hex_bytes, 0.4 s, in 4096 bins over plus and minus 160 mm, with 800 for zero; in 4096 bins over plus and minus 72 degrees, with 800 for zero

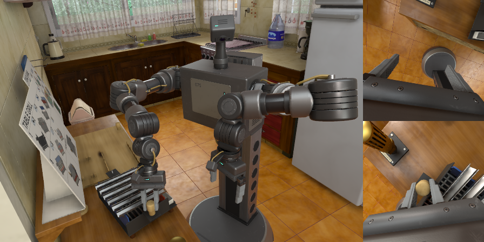R -158 652 649, -1 95 -33, -100 0 6, 28. L 97 581 639, -7 100 -1, -56 -3 83, 110. Base. Camera 785, -4 45 89, 100 8 0

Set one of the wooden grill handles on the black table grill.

8037FA7F88047FF8019B2800800800800800800000800800800
